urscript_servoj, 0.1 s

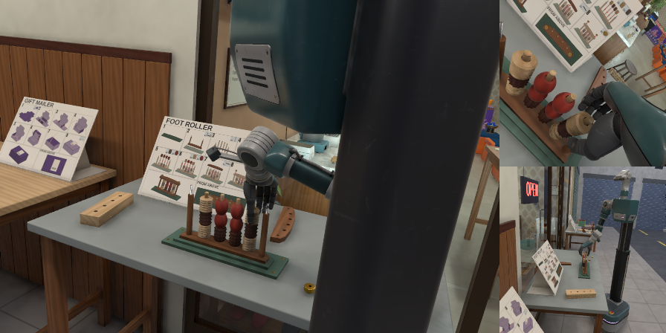R joints 4 16 -38 112 -20 -93 66, 434 -86 127, -1 -3 -100, 87 -50 0, 46, tips 15 16 125, 21 77 126, 4 77 126, -13 75 122, -28 79 109. Torso joints 884. Base. Camera -362 271 504, 88 -38 -28, -36 -93 9
servoj([0.0753, 0.2807, -0.6597, 1.9607, -0.3489, -1.6226, 1.1502])
rq_move(132)
set_thumb([0.015, 0.016, 0.125])
set_index([0.021, 0.077, 0.126])
set_middle([0.004, 0.077, 0.126])
set_ring([-0.013, 0.075, 0.122])
set_little([-0.028, 0.079, 0.109])
set_torso([0.884])
set_base([0.000, 0.000, 0.0000])

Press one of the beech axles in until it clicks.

rq_move(130)
set_index([0.021, 0.078, 0.126])
set_middle([0.004, 0.078, 0.126])
set_ring([-0.013, 0.079, 0.122])
set_little([-0.028, 0.080, 0.109])
set_base([0.000, 0.000, -0.0003])
